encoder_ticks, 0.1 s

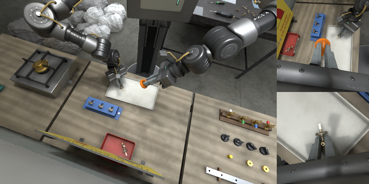R joints 83 39 -119 124 -47 -35 -55, 434 -201 840, 28 20 -94, 60 -80 1, 10. L joints 110 16 -119 98 -19 16 -106, 543 -55 1085, 3 -69 -73, -93 24 -27, 10. Torso joints 775. Base. Camera 822 -107 1562, -43 3 -90, -5 100 5
2995,2493,697,3457,1512,1645,1424,10,3303,2230,699,3165,1827,2234,839,10,775,0,0,2048

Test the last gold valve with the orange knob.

3015,2545,720,3486,1544,1681,1339,0,3304,2229,700,3167,1826,2232,840,0,775,0,0,2048
